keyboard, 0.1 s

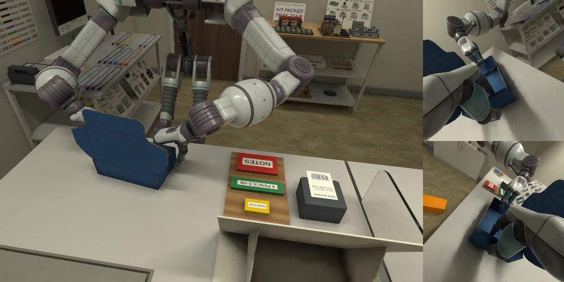R -346 625 763, 9 100 -2, 95 -9 -30, 11, tips 22 40 154, 30 89 155, 1 54 92. L -128 625 704, -9 100 1, 96 9 -27, 23, tips 21 -28 153, 22 -88 154, 9 -54 93. Base. Camera 681, 2 61 79, 100 -3 0

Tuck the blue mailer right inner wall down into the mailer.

R> f2 x11 thumb 1 12 -4 index 1 -13 -4 middle 1 0 -2 L> f3 x1
